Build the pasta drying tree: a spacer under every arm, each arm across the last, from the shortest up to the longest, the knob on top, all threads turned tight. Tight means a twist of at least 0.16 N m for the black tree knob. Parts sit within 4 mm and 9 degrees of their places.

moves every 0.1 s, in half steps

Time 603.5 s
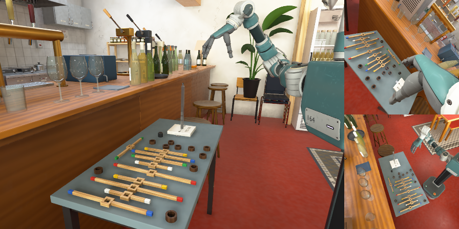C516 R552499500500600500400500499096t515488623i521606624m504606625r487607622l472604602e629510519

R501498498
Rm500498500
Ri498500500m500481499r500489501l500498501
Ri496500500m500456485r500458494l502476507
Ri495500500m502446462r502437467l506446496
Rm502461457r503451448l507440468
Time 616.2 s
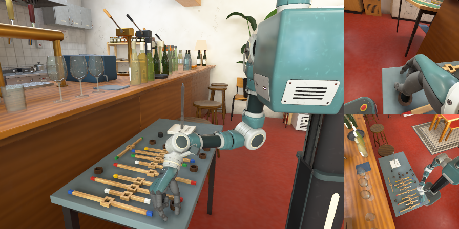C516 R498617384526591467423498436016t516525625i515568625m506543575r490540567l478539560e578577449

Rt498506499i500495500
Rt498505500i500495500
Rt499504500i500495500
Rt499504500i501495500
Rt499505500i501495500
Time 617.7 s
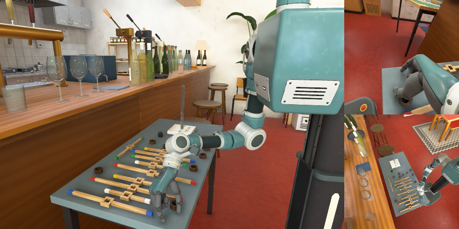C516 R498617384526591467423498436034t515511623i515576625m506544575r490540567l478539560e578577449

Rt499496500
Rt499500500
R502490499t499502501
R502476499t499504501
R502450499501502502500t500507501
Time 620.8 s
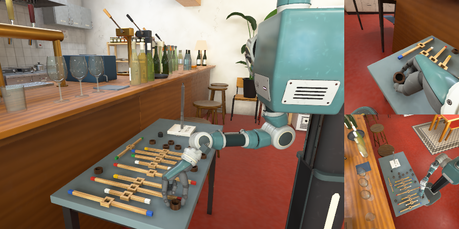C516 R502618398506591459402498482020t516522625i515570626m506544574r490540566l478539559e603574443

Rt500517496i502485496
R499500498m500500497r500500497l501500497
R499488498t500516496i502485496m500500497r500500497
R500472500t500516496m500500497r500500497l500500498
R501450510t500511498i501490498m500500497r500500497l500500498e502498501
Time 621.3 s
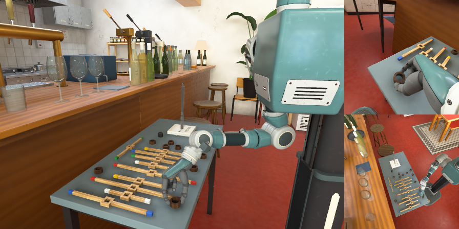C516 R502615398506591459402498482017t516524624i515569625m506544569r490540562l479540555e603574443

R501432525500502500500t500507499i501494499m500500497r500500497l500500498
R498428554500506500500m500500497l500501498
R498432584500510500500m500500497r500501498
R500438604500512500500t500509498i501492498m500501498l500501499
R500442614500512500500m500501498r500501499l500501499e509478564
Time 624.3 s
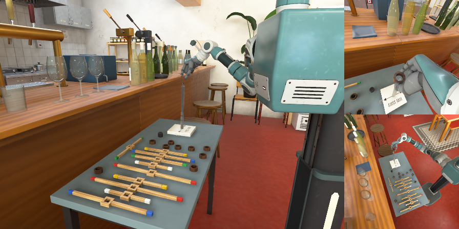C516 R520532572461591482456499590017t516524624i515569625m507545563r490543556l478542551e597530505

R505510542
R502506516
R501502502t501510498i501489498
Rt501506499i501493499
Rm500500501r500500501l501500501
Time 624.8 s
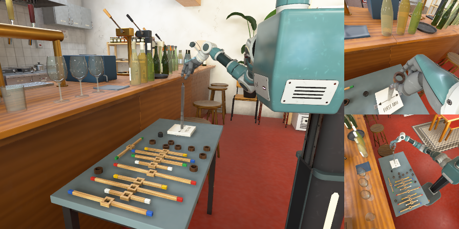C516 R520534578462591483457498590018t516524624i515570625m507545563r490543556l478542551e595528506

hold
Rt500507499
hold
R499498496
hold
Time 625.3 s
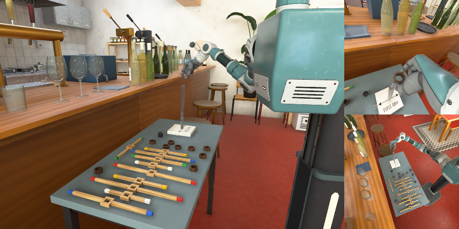C516 R520534578462591484457498590019t516523625i515569625m506545564r490543557l479542551e595528506

hold
hold
R500500485
R499504473
R498516471
R498528478
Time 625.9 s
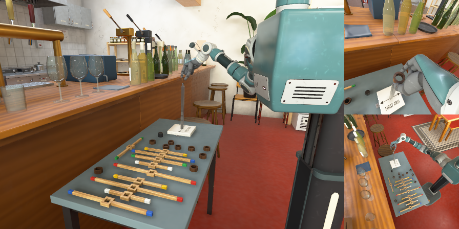C516 R520535575461591484457498590019t516523625i515569625m506545564r490543557l479542551e597531504

R498536486
R500538494
R501542498e508514490
R501546498e508514490
R501560498e506522484
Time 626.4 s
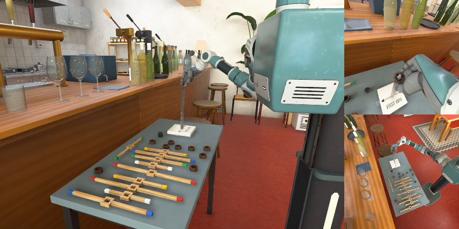C516 R519547573462591484457498590019t516523625i515569625m506545564r490543557l479542551e599536501

R499576498e503530481
R499590498e502534477
R501594498e500532477
R501594498
R501594498
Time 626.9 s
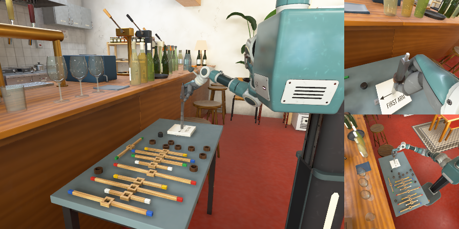C516 R519570573462591483457499590019t516523625i515569625m506545564r490543557l479542551e599544495

R499594498
R499594498
R502592499
R502592499
R501588498t499508498i501492498m500500501
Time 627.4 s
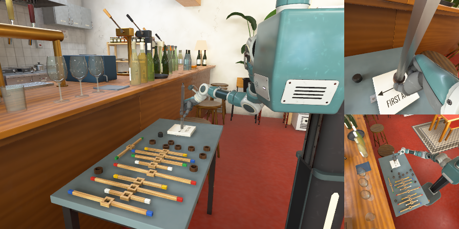C516 R519596572462591483457499590019t516523625i515569625m506545564r490543557l479542551e595552490

R501582498t499510498i501491498
R502564499502502501500t500508498i501492498m500500499
R502544499t500506499i501495499m500500499
R501526498t500502500i500498500
R499518498t499500500i500501500m500500501
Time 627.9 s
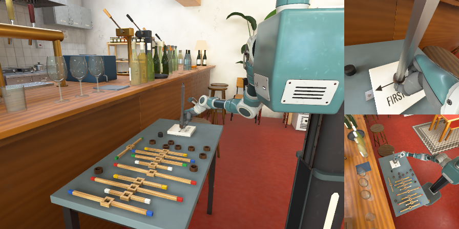C516 R519611572461591484457498590019t516522625i515569625m507545563r490543557l479542551e590555488

Rt500499500i500502500
R501500498t500499500i500502500
R501496498500500500500t500498500i500503500
R501498498t500495500i500505500m500500501r500499501l500499501
Rt500496500m500499505r500498503l500498504
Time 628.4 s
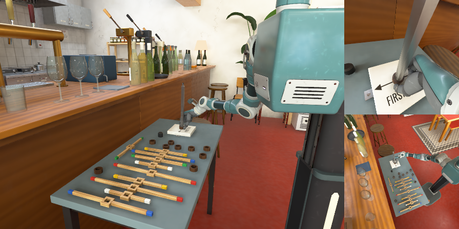C516 R519613572461591484457498590025t516519625i515573625m506545564r490542557l478541552e590556488

Ri500503500m500499507r500497504l500499503
R501496498i500502500m500499507r500499506
R511490501t500498500i500503500r500500505l501498503
R524482506i500502500m500500503l501498503
R546472510500498500500r500500502
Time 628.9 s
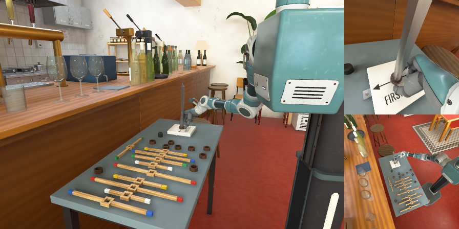C516 R521611573461591484457498590030t516516625i515578625m506543573r490540564l479538557e591555488

R564466507500494500500l500500502
R569468487500490500500r500500501
R560474461500486500500
R542478428500478500500l500501501
R523482402499472498500
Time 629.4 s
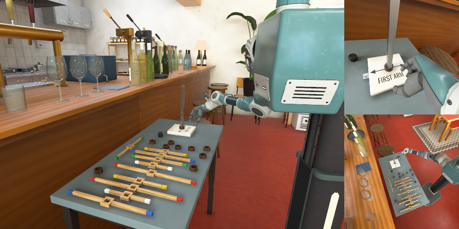C516 R536604566463591480447498585030t516515625i515578625m506543574r490540566l479538559e606554483

R495486385499466498500
R470490377498460501500
R448492378498458501500
R436496381498460501500
R429496385500460500500
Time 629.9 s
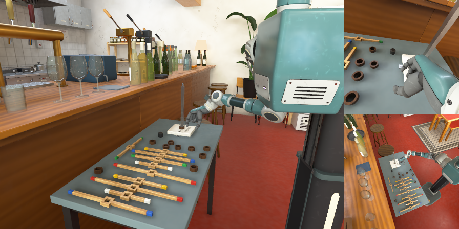C516 R529601536473591469422498563030t516515625i515578625m506543574r490540566l478539560e614556474

R426498388498462501500
R420498389498462501500
R418498392499462498500
R417498394500462500500
R417498394498462501500
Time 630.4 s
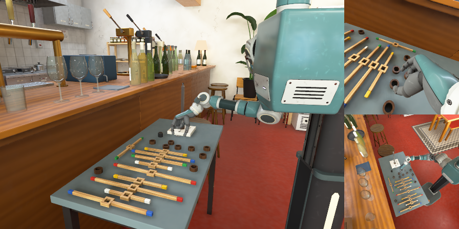C516 R508601507486591461405499532030t516515625i515578625m506543574r490540566l478539560e607559476

R417500394500462500500
R417502394500464500500
R417504394500464500500
R420508398500464500500
R433518407500470500500
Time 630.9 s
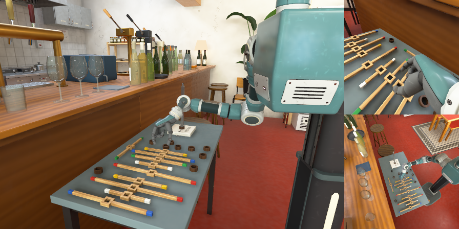C516 R486602480500591459400499498030t516515625i515578625m506543574r490540566l478539560e589562480

R449526419498476501500
R470528442499484502500
R489524466
R500514485
R503504495500500500500
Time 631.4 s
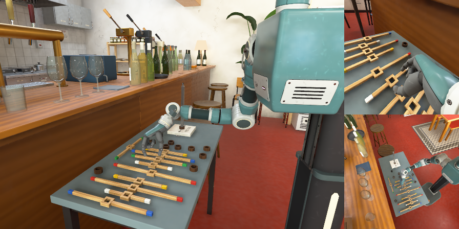C516 R478608467505591458401499485030t516515625i515578625m506543574r490540566l478539560e580565477

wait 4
R502498499
hold
hold
hold
R504508491
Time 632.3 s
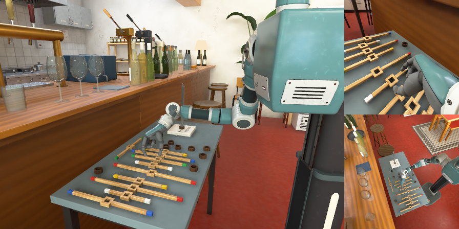C516 R478608467505591458401499485030t516515625i515578625m506543574r490540566l478539560e580565477

R505518480
R507530473
R505536472t500503500i500497500
R505536480t500506500i500495500
R502528491i500495500
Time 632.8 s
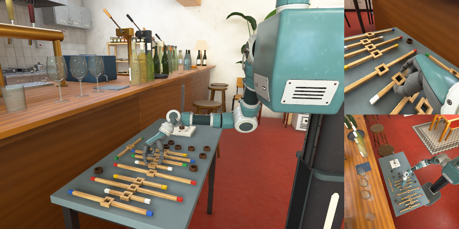C516 R479616462505591458401499485025t516519625i515574625m506543574r490540566l478539560e581568473

R501514498t499505500i500495500
Rt499501500i500499500
R501502498t499506499i500495499m500500499
Rt500512497i501489497m500500497r500500497l501500497
Rt500517496i502485497
Rm500500497r500500497
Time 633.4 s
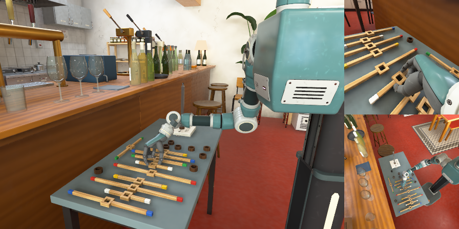C516 R479617462506591458401499485021t517521624i515571625m507543572r490540564l479539557e581568473

R501498498i502486497m500500497r500500497l501500498
R501488498t499517497i501485497m500500497l501501498
R500472500t500516497m500500497r500500497l500500498
R505444505500502500500t501511498i501490498m500500497r500500497l500500498
R514422513500506500500t501507499i501493499m500500497l500500498
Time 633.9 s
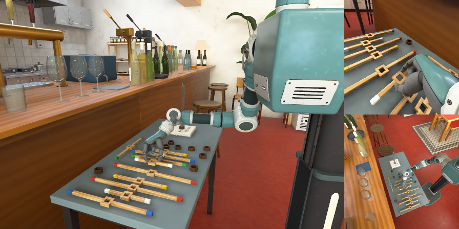C516 R479612462505591458401499486021t515522624i515572625m507544567r490540560l479539554e582567475

R527410532500514500500m500500497r500501498l500501498
R541408551500520500500t501507499m500501498e548476524
R549408565500526500500t501509498i501491498l500501499e555474520
R553412572500528500500t501511498i501489498m500501499r499501499l500501499e557472518
R554414576500530500500t501512498i501488498
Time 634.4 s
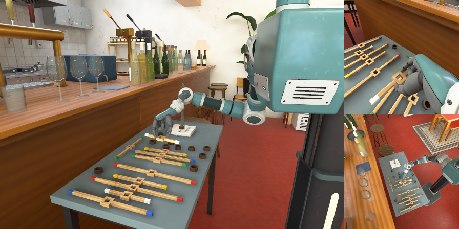C516 R490588477496591459400499506022t515521624i515572625m507545564r490541557l478541552e595560481

R552416577500532500500t502514497i502487497r500501499l500501499
R552418577499534498500t502515497i502485497r500501499
R551418579499536498500t502516496i502484496
R548416582500538500500t501517496m500500499r500501499
R546416583500538500500
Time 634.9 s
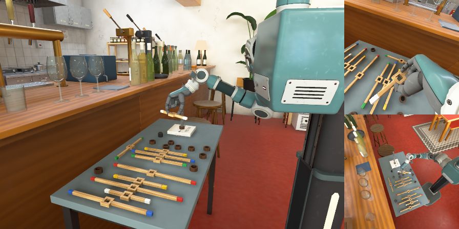C516 R503566499483591462407499538021t516522624i515572625m507545563r490542556l478542551e606554483

R542418584500540500500
R540420584500542500500
R537420589500544500500
R534422592501546498500
R530428595499548498500
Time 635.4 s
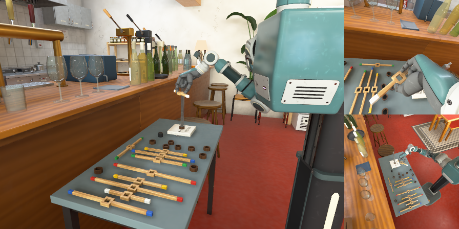C516 R513546520471591470426498567021t516522624i515572625m507545562r490543556l478542551e606548489

R528436600500550500500
R523446608502550499500
R521456613502550499500
R520470617500548500500
R522486616500544500500
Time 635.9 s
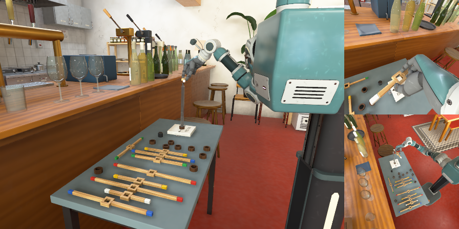C516 R520531552460591487467499594021t516522624i515572625m507545562r490543556l478542551e601539498

R523500606502534499500e487472522
R521508590502524499500e492476517
R517512562502512499500
R512512536
R506506515502502499500t501514497i501486497
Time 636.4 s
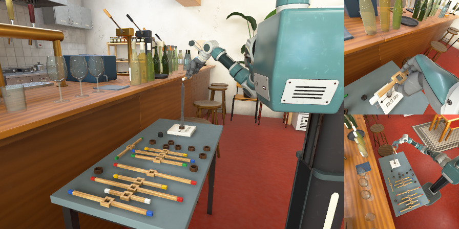C516 R525533573459591495485499599021t516522624i515572625m507545562r490543556l478542551e599534502

Rt501509498i501491498
Rt501507499i501493499m500500501
Rr500500501
Rl501499501
Rt500508499m500500501
R501500496
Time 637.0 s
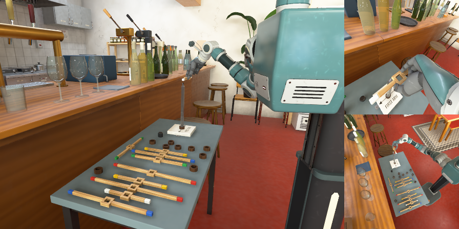C516 R525533574459591495486499599022t516521624i515572625m507545564r490543557l479541552e599534502

hold
hold
hold
R488500495
R477504492
R471510491
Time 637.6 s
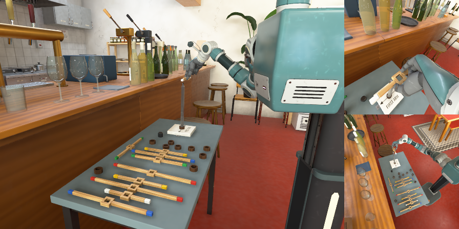C516 R523534573459591495486499599022t516521625i515572625m507545564r490543557l479541552e598534502

R471520491500498500500
R482530495
R495538495
R501540498
R501540498
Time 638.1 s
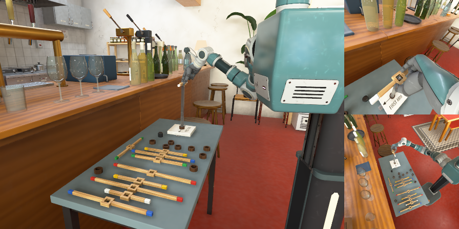C516 R519542573459591495485499599022t516521625i515572625m507545564r490543557l479541552e598537501

R501552498e509518487
R501566498e510522483
R501580498e508528477
R499590498e504532476
R499594498e501532475
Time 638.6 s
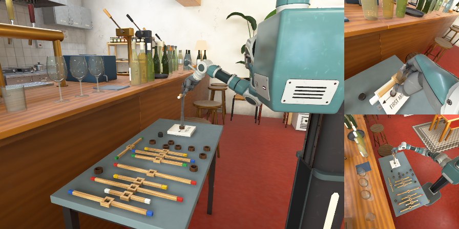C516 R519561572460591495485499599022t516521625i515572625m507545564r490543557l479541552e600544495

R501594498e499530475
R501592498501502502500e496528478
R499594498
R500594500
R502592499500500500500
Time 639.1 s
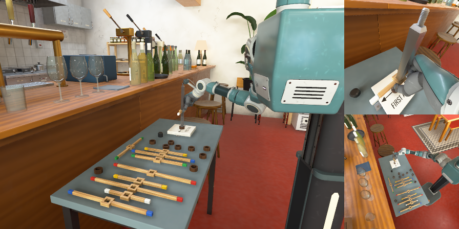C516 R519587572459591495485499599022t516521625i515572625m507545564r490543557l479541552e599551489

R499588498
R499582498
R499562498
R499544498t501507499i500494499
R499526498t500502500i500498500
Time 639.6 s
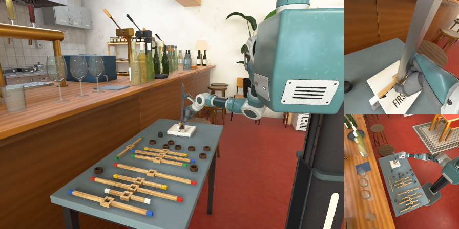C516 R519606572459591494485499599022t516521625i515572625m507545564r490543557l479541552e595556485

R500518500t500499500i500501500
R501508498t500499500i500501500
Rt500499500i500502500
Rt500498500i500503500
Rt500495500i500505500m500500502r500499501l500500501
